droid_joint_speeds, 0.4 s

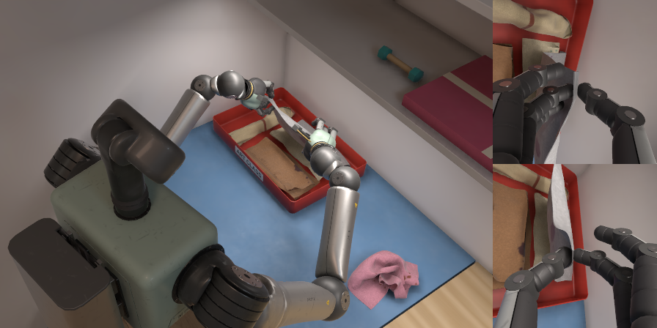R joints 42 12 -31 90 -48 -40 89, 714 61 215, 63 61 -47, 69 -17 70, 0, tips 0 -12 146, 23 30 147, 0 5 143, -23 30 147. L joints 37 14 2 91 -53 -74 -126, 760 279 205, 74 3 -68, 68 2 74, 0, tips 0 11 145, 23 -19 146, 0 -6 144, -23 -19 147. Torso joints 730. Base. Camera -284 -606 1349, 50 47 -73, 69 -73 1

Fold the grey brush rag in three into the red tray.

[0.05, -0.02, 0.02, -0.03, -0.06, -0.01, 0.03, 1.00, 0.000, 0.000, 0.000, 0.000, 0.000, 0.000, 0.000, 0.000, 0.000, 0.000, 0.000, 0.000, 0.04, -0.01, 0.01, -0.02, -0.03, 0.01, -0.01, 1.00, 0.000, 0.000, 0.000, 0.000, 0.000, 0.000, 0.000, 0.000, 0.000, 0.000, 0.000, 0.000, 0.000, 0.000, 0.000, 0.000]
